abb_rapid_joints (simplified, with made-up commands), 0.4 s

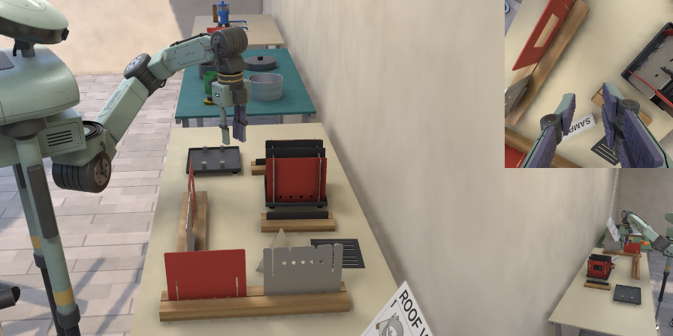R joints -43 112 60 107 -122 -110 7, 597 -112 255, 0 0 -100, 99 13 0, 30. Torso joints 611. Base. Camera -16 -1260 805, 45 77 -45, 86 -51 -2
MoveAbsJ [-43.2,112.2,59.7,107.0,-121.9,-109.9,6.7], v10, fine, tool0;
g_MoveTo 30.3;
Set_torso [611.3];
Set_base [0.0,0.0,0.0];

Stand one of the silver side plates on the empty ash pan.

MoveAbsJ [-33.9,110.4,60.7,106.0,-119.5,-110.1,16.8], v150, fine, tool0;
